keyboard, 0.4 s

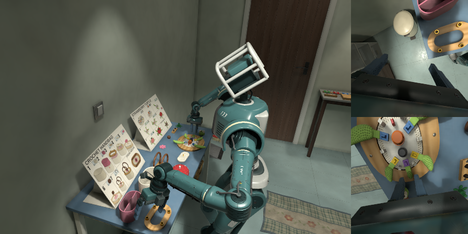R 158 939 1653, -1 100 1, -92 -1 39, 26. L -97 814 742, -29 95 -10, 76 30 58, 110. Base. Camera 1003, 1 45 90, 100 -2 0

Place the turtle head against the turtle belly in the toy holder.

R> d7 r12 w4 i2 e15 j1
